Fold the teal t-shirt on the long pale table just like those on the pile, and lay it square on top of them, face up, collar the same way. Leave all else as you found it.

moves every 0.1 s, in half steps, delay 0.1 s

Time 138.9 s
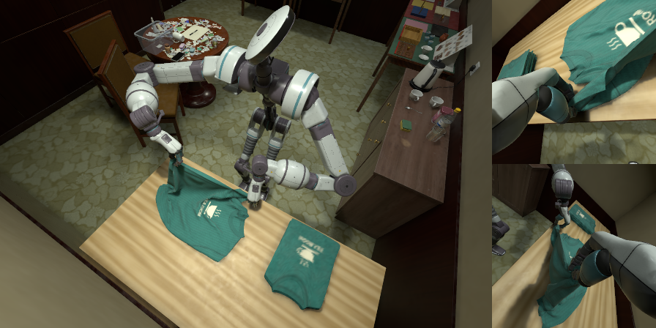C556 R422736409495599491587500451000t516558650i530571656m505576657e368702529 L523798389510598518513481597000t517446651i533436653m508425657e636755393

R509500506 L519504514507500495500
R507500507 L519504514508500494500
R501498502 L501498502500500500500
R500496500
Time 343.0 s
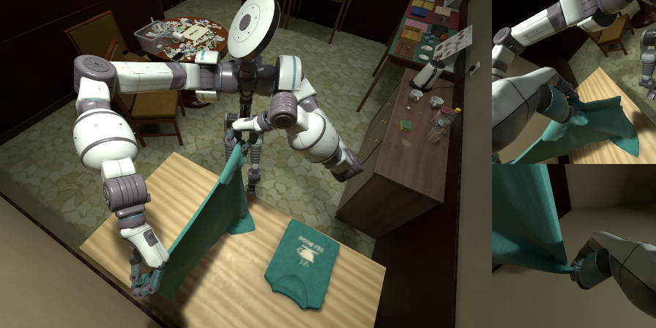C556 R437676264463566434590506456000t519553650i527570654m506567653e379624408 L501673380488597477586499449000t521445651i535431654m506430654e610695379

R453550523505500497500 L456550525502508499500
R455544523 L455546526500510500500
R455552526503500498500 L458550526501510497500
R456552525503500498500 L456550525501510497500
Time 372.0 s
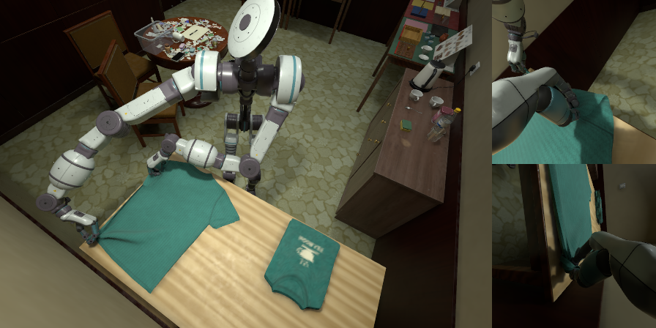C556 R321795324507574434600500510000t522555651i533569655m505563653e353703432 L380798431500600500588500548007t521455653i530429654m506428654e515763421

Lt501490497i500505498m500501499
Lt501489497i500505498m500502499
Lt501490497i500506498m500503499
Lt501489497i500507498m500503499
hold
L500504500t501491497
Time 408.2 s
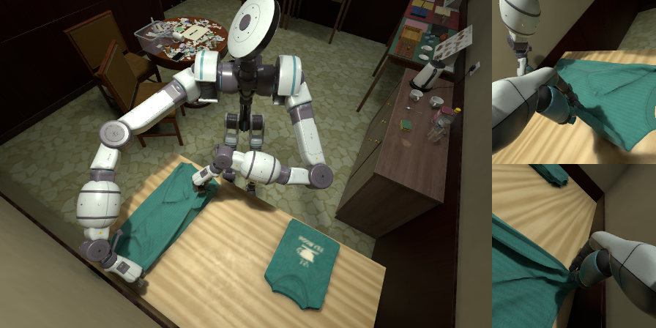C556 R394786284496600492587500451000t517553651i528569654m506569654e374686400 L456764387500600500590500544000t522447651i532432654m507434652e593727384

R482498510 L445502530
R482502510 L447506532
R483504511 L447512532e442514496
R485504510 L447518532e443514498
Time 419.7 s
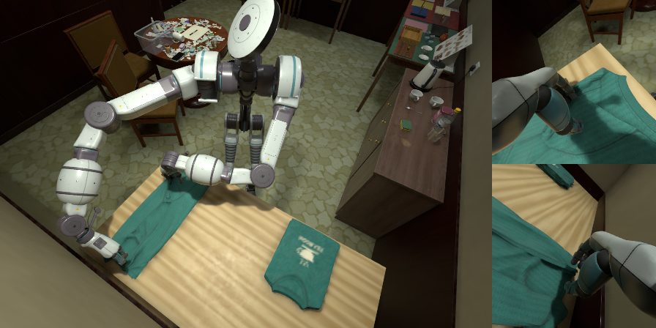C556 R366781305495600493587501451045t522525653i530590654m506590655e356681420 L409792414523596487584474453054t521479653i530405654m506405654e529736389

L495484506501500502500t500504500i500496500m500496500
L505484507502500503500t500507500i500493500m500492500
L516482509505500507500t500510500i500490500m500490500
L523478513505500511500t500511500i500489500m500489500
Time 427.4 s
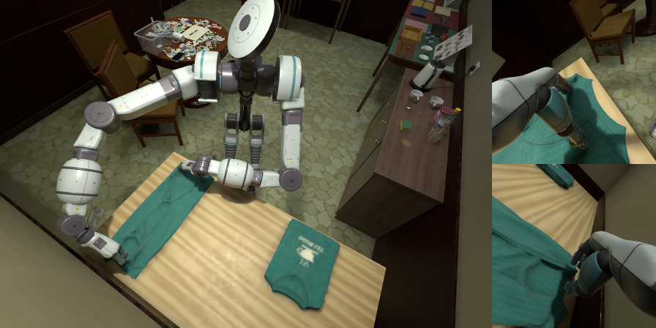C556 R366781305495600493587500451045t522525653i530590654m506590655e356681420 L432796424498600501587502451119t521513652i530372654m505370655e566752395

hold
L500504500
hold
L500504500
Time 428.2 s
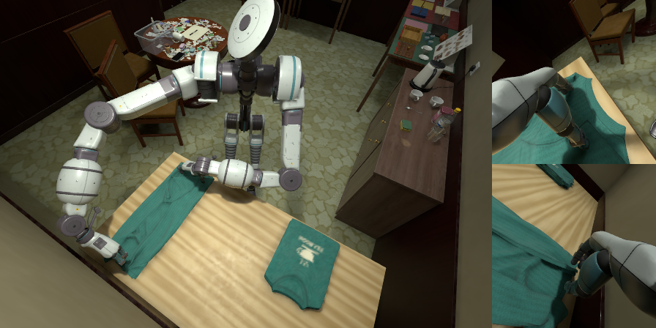C556 R366781305495600493587500451045t522525653i530590654m506590655e356681420 L432797424498600501587502451119t521513652i530372654m505370655e566752396

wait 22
L500502500
hold
L500504500
L500504500
L500504500
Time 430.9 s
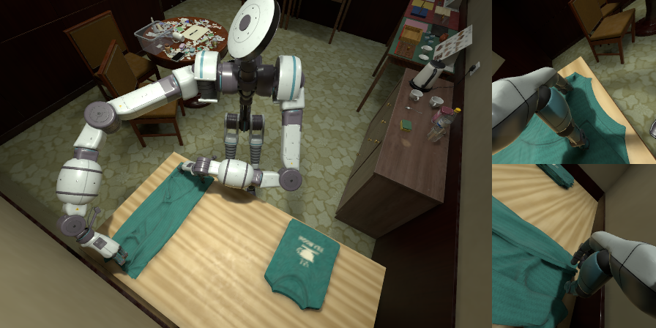C556 R366781305495600493587500451045t522525653i530590654m506590655e356680420 L432798424498600501587502451119t521513652i530372654m505370655e566752396

L500504500
hold
L500504500
hold
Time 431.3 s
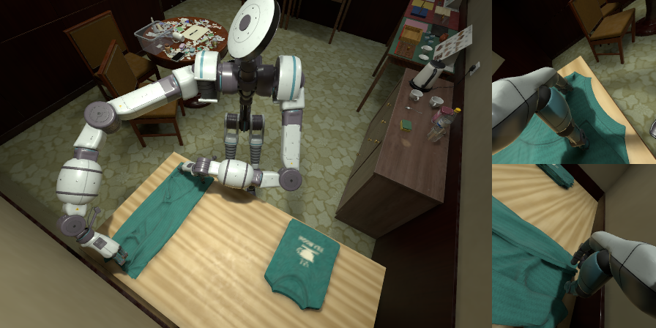C556 R366781305495600493587500451045t522525653i530590654m506590655e356680420 L432798424498600501587502451119t521513652i530372654m505370655e566753396

L500504500t501501500m501500500
hold
hold
hold
hold
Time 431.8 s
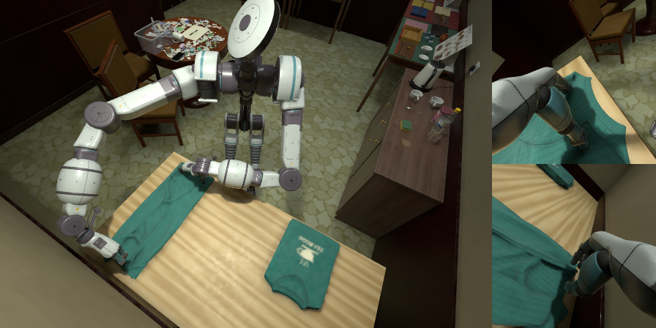C556 R366781305495600493587500451045t522525653i530590654m506590655e356681420 L432799423498600501587502451119t522514652i530372654m506370654e566753396

Lm500499500
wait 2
L501502502
L502502503t500499500
L503504505
L505502507
L504502509
L506502513
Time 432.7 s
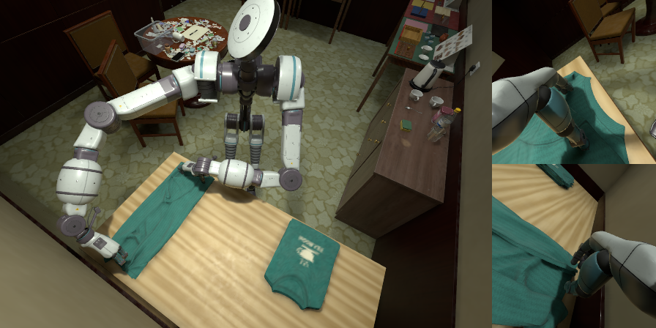C556 R366781305495600493587500451045t522525653i530590654m506590655e356681420 L432799424498600501587502451119t521514652i530372654m506369654e566753396

L507502514t501500500
L507502514
L507502514m500501500
L509502513t502499500
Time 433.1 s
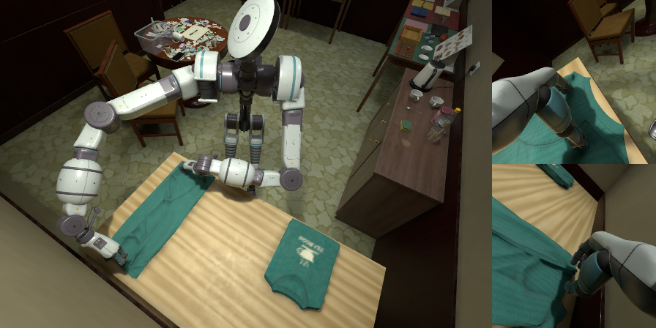C556 R366781305495600493587500451045t522525653i530590654m506590655e356681420 L433799427498600501587502451119t521514651i530372654m506369654e567754397

L509502513
L509502513t502498500m501501500
L506502513t502497500
L505502511t502496501
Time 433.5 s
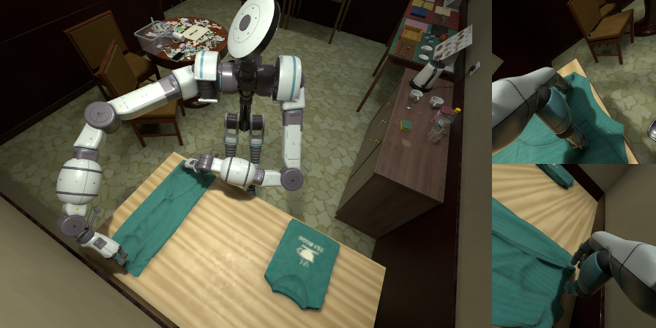C556 R366781305495600493587500451045t522525653i530590654m506590655e356681420 L435799429498600501587502451119t522513651i530372654m505370654e569754398

L504502509
L506502508t501497501
Lm501500501
L502502503
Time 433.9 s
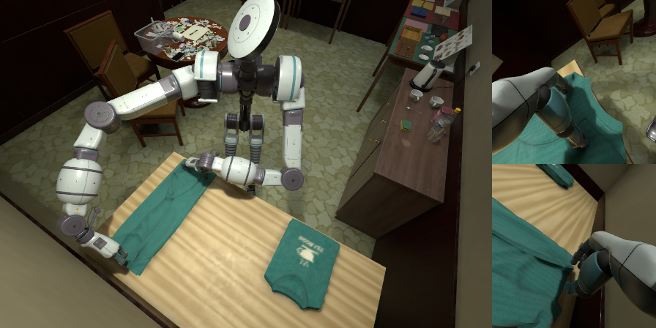C556 R366781305495600493587500451045t522525653i530590654m506590655e356681420 L436799431498600501587502451119t522510652i530372654m506370654e569755398

hold
hold
hold
hold
Lm501501500
hold
hold
hold
hold
hold
hold
hold
Lm500501500
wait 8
Lt502500500
hold
hold
hold
Lt501500500
hold
hold
L502502503
L502502506t500499500
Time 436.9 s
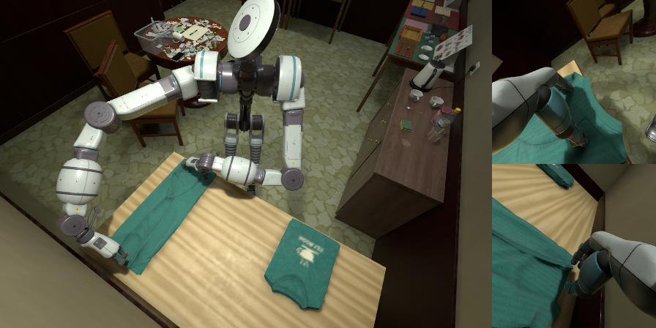C556 R366781305495600493587500451045t522525653i530590654m506590655e356680420 L436799431498600501587502451118t523509652i530372654m506370654e569755398

L503502508
L504502509m501500500
L508502512
L507502514t501500500
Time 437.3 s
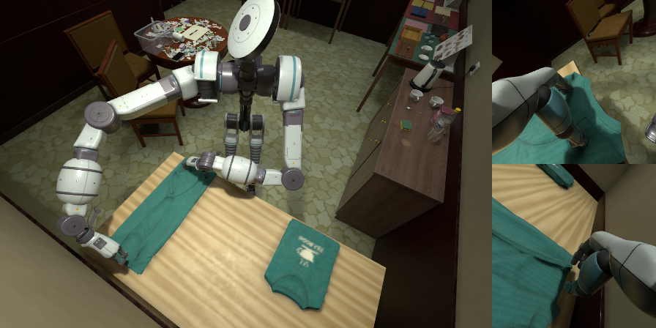C556 R366781305495600493587500451045t522525653i530590654m506590655e356680420 L436798432498600501587502451117t522508652i530372654m506370654e570755399

L507502514
L507502514
L507502514
L507502514
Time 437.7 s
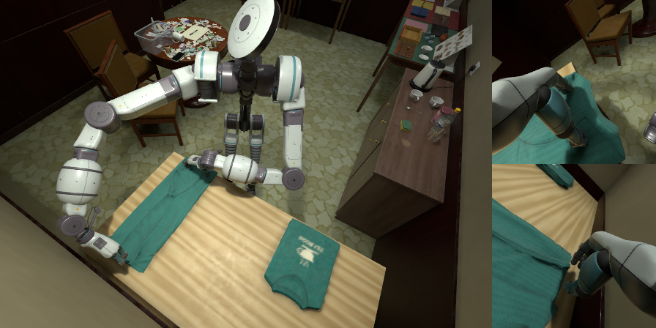C556 R366781305495600493587500451045t522525653i530590654m506590655e356681420 L438798435498600501587502451118t522509652i530372654m506370654e571756400

L509502513t502500500
L508502512
L508502512
L505502511
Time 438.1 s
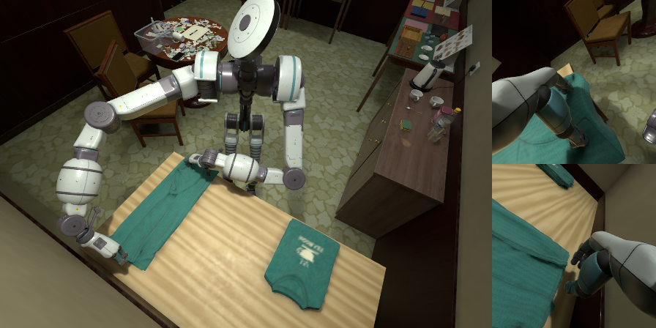C556 R366781305495600493587500451045t522525653i530590654m506590655e356680420 L439799437498600501587502451118t522509652i530372654m506369654e572757400

L504502509t501499500
Lt501499500
L502502503
hold
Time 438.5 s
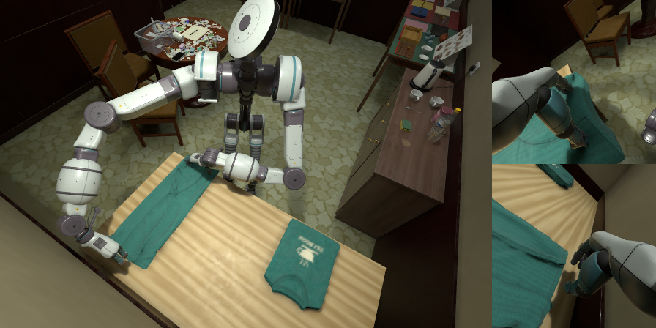C556 R366781305495600493587500451045t522525653i530590654m506590655e356681420 L440799439498600501587502451118t522509651i530372654m506369654e573757401

Lm500501500
hold
Lm500501501
hold
hold
Lt502500500
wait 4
Lm500501500
hold
hold
Lt501499501
Lm501501500
Lt500499500
hold
hold
hold
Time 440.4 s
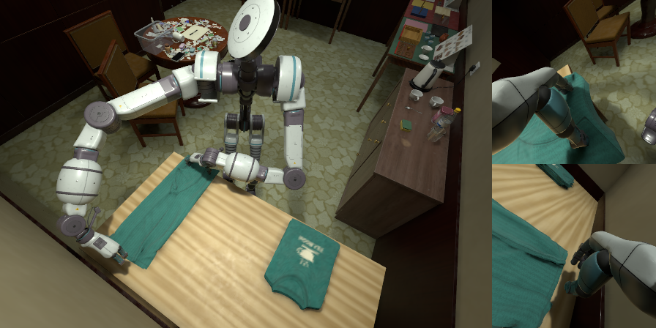C556 R366781305495600493587500451045t522525653i530590654m506590655e356680420 L440799439498600501587502451118t522509651i530372654m506370654e573757401

hold
hold
hold
Lm501502500
hold
hold
hold
Lm500501500
hold
hold
hold
hold
hold
Lm500500501
hold
hold
hold
Lt501500500
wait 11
Lt502499501
hold
hold
hold
Lt501500500
hold
Lm500500499
hold
hold
hold
hold
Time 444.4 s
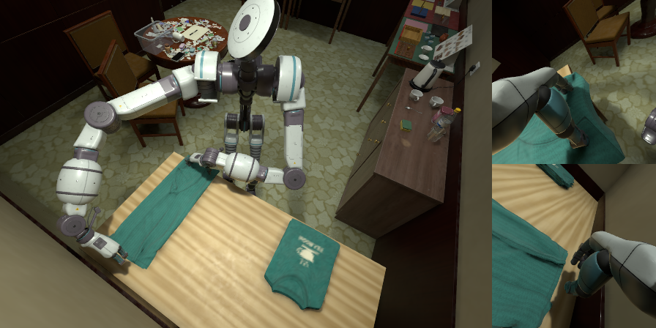C556 R366781305495600493587500451045t522525653i530590654m506590655e356681420 L440799439498600501587502451118t523509652i530372654m506370654e573757401

Lm500500501
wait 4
Lt502500500
hold
hold
hold
R500500500500502500500m500501500 L500500500
R498498501500504500500t499497500i500503500m500503500 L500494500
R498498504502506499500 L499484498
R496494508502508499500 L499474498m501500500
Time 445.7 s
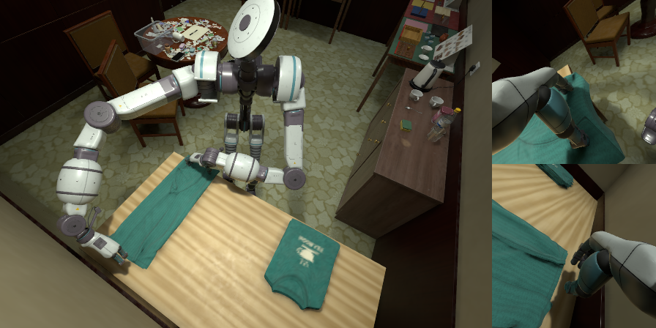C556 R366781305495600493587501450046t522525653i530591654m506591655e356680420 L440798439498600501587502451118t524509652i530372654m506370655e573757401

R494494509501510497500t500499500 L499468498t498503501
R496494505501508497500e490508517 L498478501t497504501m500500499
Re493524514 L498490501m499500500
R500502500e495534513 Lt499501500
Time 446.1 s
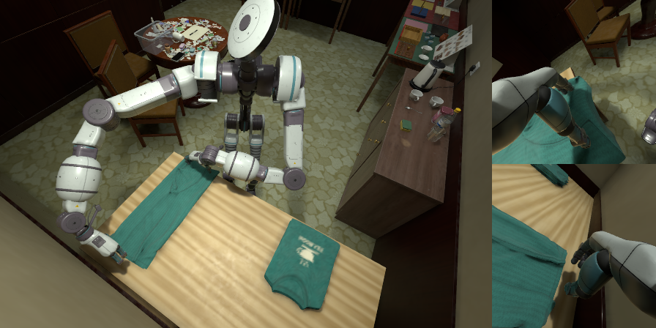C556 R365779307496600494584500445050t521523653i530593654m506593655e354680423 L440793439498600501587502451119t523512652i530372654m506370654e572756399

Re496534515
Re497536514 Lt500501500
Re496536512
Re498536511
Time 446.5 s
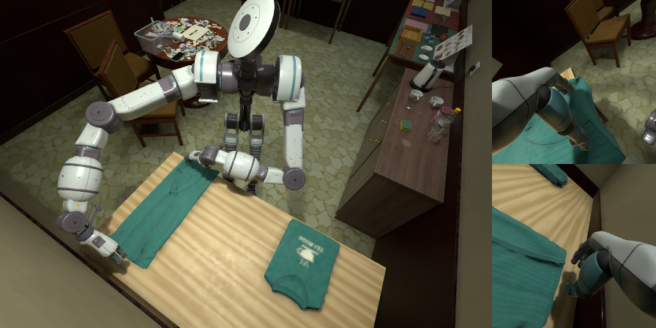C556 R365779307497600494584500445050t521523653i530593654m506593655e353687425 L440793439498600501587502451119t522514652i530372654m505370655e572755399

Re500536510
Re501534512
R500502500e501536509
Re503538508
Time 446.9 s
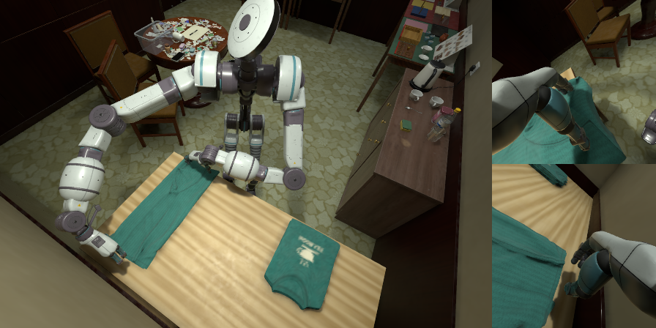C556 R365779307497600494584500445050t521523653i530593654m506593655e353693428 L440793439498600501587502451119t522514652i530372654m505370655e572755399

Re506538508
Re507538507
Re509540506
R502502499e508540504
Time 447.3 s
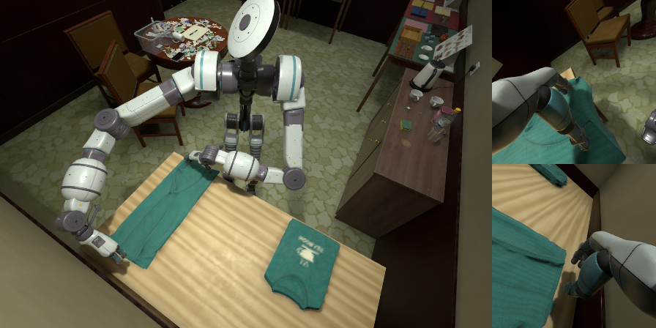C556 R365779307497600494584500445050t521523653i530593654m506593655e354701429 L440793439498600501587502451119t522514652i530372654m505370655e572755399

Re509540506
R502500499e512540504
Re514540503
Re516540502
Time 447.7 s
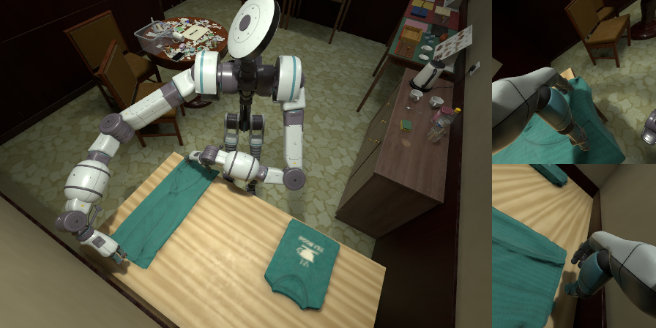C556 R365780307497600494584499445050t521523653i530593654m506593655e355709430 L440793439498600501587502451119t522514652i530372654m505370655e572756399

R501504502501500502500e517544500
R502500499e521544498
Re522544497
Re525546495
